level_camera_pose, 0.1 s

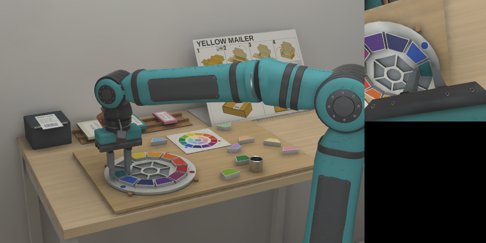R -162 630 1283, 0 100 0, -90 0 -43, 31. Camera 667, 0 36 93, 100 0 0
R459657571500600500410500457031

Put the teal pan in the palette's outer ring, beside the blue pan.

R459658571500600500410500457044
